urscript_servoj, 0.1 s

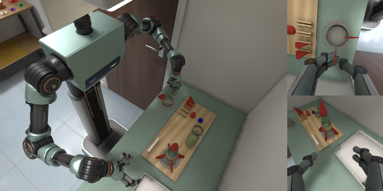R joints -1 32 119 60 -79 54, 481 -212 218, 39 55 -74, 82 -58 0, 90, tips 0 -54 145, 12 53 147, -12 53 147. L joints -26 64 120 53 -77 34, 335 407 118, 6 1 -100, -99 -10 -6, 0, tips 0 7 144, 12 -7 146, -12 -7 146. Torso joints 816. Base. Camera 633 -385 1060, -35 51 -79, 79 61 3
servoj([-0.0169, 0.5525, 2.0692, 1.0519, -1.3802, 0.9437]) # right
rq_move(72) # right
set_thumb([0.000, -0.054, 0.145]) # right
set_index([0.012, 0.053, 0.147]) # right
set_middle([-0.012, 0.053, 0.147]) # right
servoj([-0.4528, 1.1163, 2.1024, 0.9282, -1.3430, 0.5874]) # left
rq_move(255) # left
set_thumb([0.000, 0.007, 0.144]) # left
set_index([0.012, -0.007, 0.146]) # left
set_middle([-0.012, -0.007, 0.146]) # left
set_torso([0.816])
set_base([0.000, 0.000, 0.0000])

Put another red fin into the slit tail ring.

set_thumb([0.000, -0.055, 0.145]) # right
servoj([-0.4245, 1.0187, 2.0984, 0.8606, -1.3977, 0.5594]) # left
set_thumb([0.000, -0.016, 0.131]) # left
set_index([0.012, 0.011, 0.137]) # left
set_middle([-0.012, 0.010, 0.137]) # left
set_base([0.000, 0.000, -0.0002])
